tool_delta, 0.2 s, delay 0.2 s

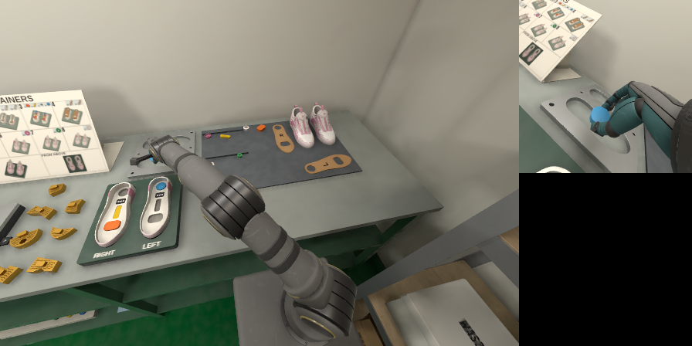R -383 480 512, -42 90 13, -37 -30 88, 18, tips 12 19 104, 12 60 105, 5 38 54. Base. Head -12 48. Camera 1391, 0 74 67, 100 0 0

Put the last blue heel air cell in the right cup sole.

R606438521497500490485t499507499i501494499m500500500 B500500500
